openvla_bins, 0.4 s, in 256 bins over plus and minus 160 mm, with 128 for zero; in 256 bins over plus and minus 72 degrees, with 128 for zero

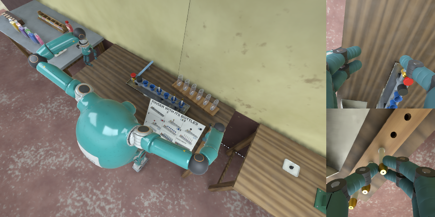R 321 231 1136, -2 48 88, 100 -6 6, 6, tips 0 -11 145, 12 11 146, -12 12 146. L -539 -365 1219, -2 48 88, 37 -81 45, 56, tips 0 37 145, 12 -36 147, -12 -36 147. Base. Camera 1219, 3 -48 -88

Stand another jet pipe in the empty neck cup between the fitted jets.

129 102 84 128 128 128 4 128 128 128 128 128 128 128 128 128 128 128 128 128 128 128 114 128 128 128 128 128 128 128 128 128 128 128 128
